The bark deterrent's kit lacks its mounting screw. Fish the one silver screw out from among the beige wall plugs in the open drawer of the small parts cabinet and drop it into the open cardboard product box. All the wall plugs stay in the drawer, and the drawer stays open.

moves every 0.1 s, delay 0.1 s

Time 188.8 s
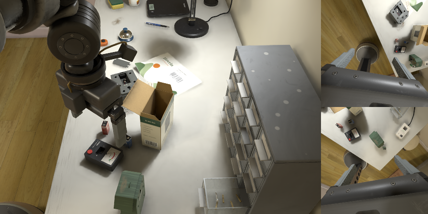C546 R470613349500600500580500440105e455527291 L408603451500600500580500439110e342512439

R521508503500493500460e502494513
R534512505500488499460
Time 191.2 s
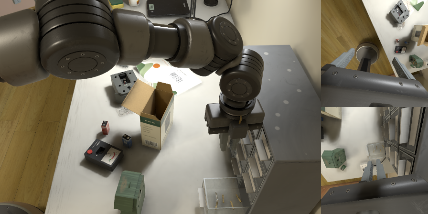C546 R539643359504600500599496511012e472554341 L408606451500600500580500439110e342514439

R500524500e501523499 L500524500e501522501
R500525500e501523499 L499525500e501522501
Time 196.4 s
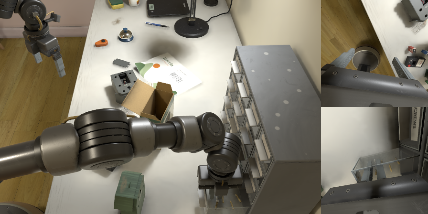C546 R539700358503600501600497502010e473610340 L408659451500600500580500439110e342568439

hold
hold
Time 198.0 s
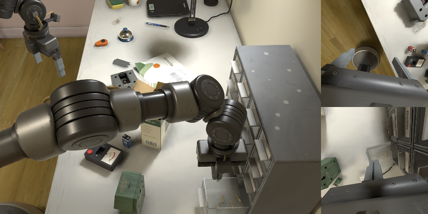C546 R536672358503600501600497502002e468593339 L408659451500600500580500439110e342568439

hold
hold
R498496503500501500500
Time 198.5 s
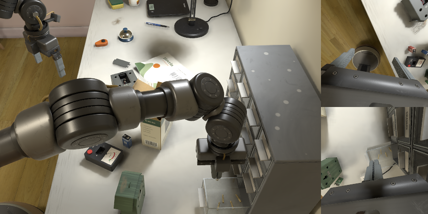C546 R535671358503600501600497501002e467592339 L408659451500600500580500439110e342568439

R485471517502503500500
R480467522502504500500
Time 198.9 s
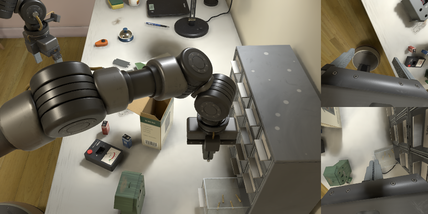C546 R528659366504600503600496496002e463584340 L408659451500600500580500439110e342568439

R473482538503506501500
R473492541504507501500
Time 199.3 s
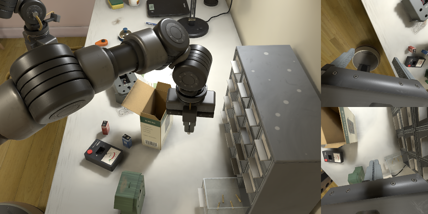C546 R517652383504600507599497486002e458577342 L408659451500600500580500439110e342568439

R473502543504508500500
R473503543504507501500
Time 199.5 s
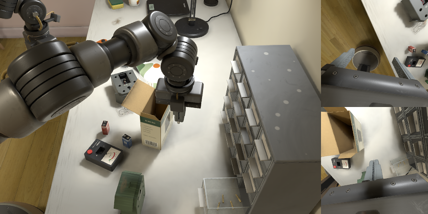C546 R511653392505599510598497480002e458576343 L408659451500600500580500439110e342568439

R474503543504507501500
R476502540504507500500e502507512
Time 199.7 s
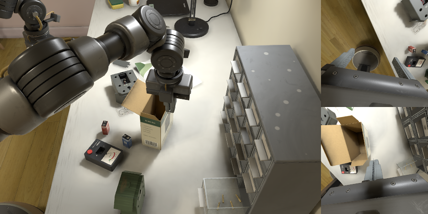C546 R505653401505599512597499474002e457576345 L408659451500600500580500439110e342568439

R479502535503506500500e504510510
R485501524502504500500e504509508
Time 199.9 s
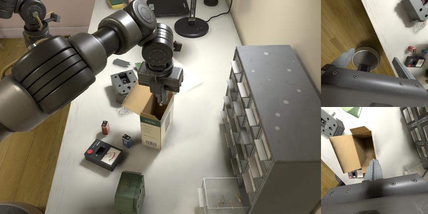C546 R500654410506599514595499469002e457578347 L408659451500600500580500439110e342568439

R491501515502502500500e503506505
R495501506501501500500e502504502
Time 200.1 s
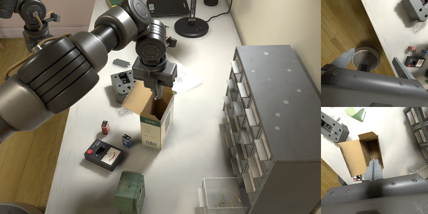C546 R497654414506599515594499467002e458579350 L408659451500600500580500439110e342568439

R498500502
hold
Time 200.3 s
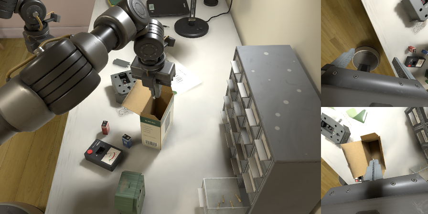C546 R496654415506599516594500466002e459580350 L408659451500600500580500439110e342568439

hold
R500505500
R501511501
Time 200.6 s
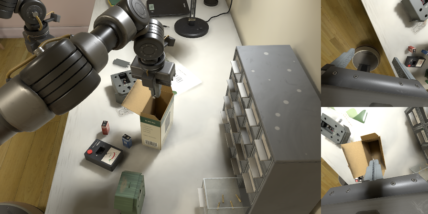C546 R496654415506599516594500466002e459580350 L408659451500600500580500439110e342568439

R501521503
R502530505
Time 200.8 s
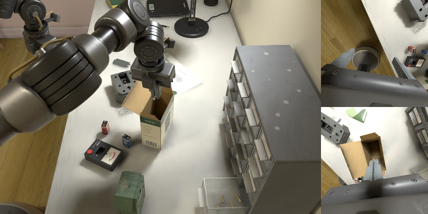C546 R496657415506599516594500466002e459582350 L408659451500600500580500439110e342568439

R502535506
R502537506
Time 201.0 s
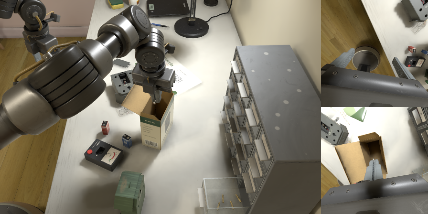C546 R497663417506599516594500466002e461585351 L408659451500600500580500439110e342568439

R502537506
R502533505
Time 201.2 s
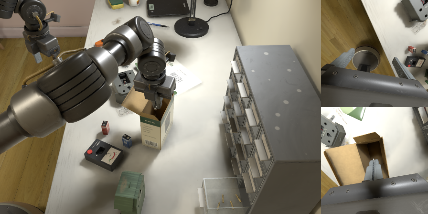C546 R497671418506599516594500466002e463589353 L408659451500600500580500439110e342568439

R501524504
R500514503501500500510
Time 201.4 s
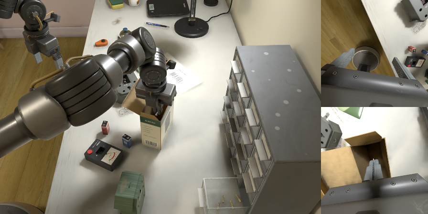C546 R498678419506599516594500466002e464593354 L408659451500600500580500439110e342568439

R500506501
hold
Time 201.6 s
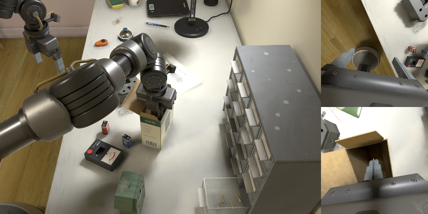C546 R498682420506599516594500466002e465595355 L408659451500600500580500439110e342568439

hold
hold
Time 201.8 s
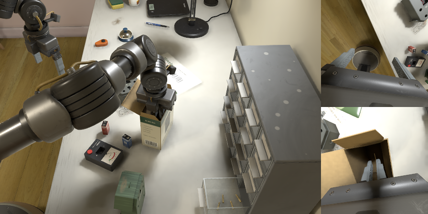C546 R498683420506598517594500466012e465596354 L408659451500600500580500439110e342568439

hold
R500495499
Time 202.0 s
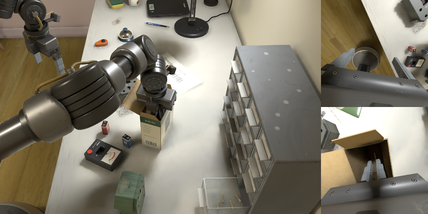C546 R498682420506598517594500466012e465596354 L408659451500600500580500439110e342568439

R499489498
R498478497
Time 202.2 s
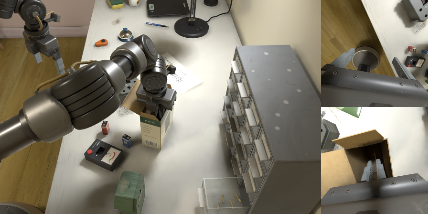C546 R498682420506598517594500466012e465595354 L408659451500600500580500439110e342568439

R498469495
R497461494
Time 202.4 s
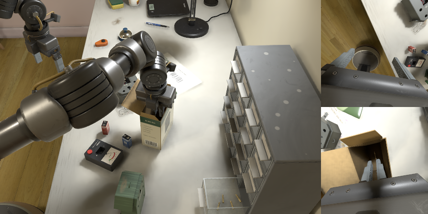C546 R498678419506598517594500466012e464593353 L408659451500600500580500439110e342568439

R497456493499500500538
R497454493
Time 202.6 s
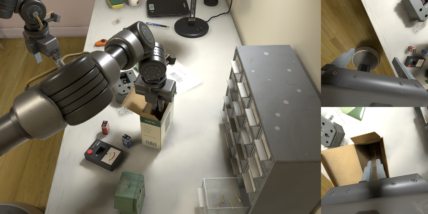C546 R497669418506598517594500466012e463588351 L408659451500600500580500439110e342568439

R497455493e489480496
R497459493e493487496
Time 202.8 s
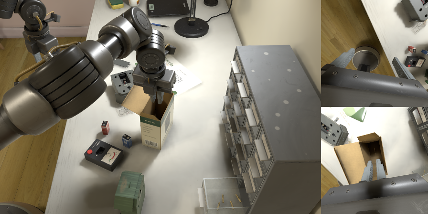C546 R496659416506599516594500466017e460583351 L408659451500600500580500439110e342568439

R498465494e495493499
R499476496e498498502
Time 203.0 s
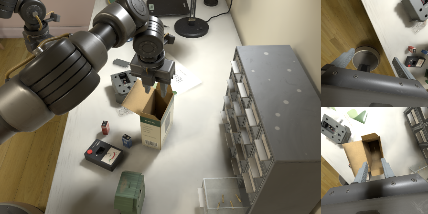C546 R496650415506598516594500466046e458580349 L407659451500600500580500439110e342568439

R499485498e499501503
hold
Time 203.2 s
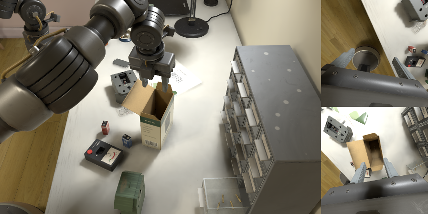C546 R496644413506598516594500466050e458579350 L408659451500600500580500439110e342568439

R500498500
hold
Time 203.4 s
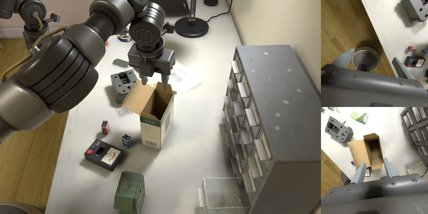C546 R496643413506599516594500466050e458579350 L408659451500600500580500439110e342568439

hold
R499500500
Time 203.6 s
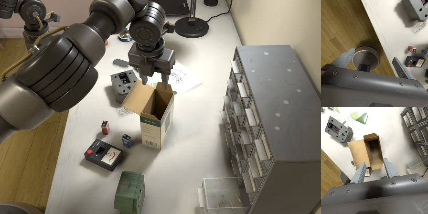C546 R496643413506599516594500466050e458579350 L408659451500600500580500439110e342568439

hold
hold
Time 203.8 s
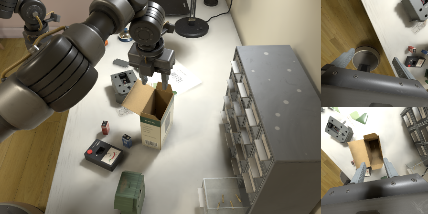C546 R495643413506599516594500466050e458579350 L408659451500600500580500439110e342568439

hold
hold
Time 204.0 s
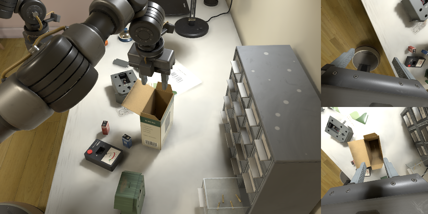C546 R495643413506599516594500466050e458579350 L408659451500600500580500439110e342568439

hold
R500500500
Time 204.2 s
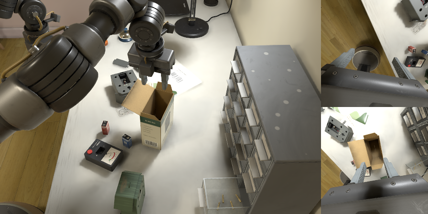C546 R495643413506599516594500466050e458579350 L408659451500600500580500439110e342568439

done
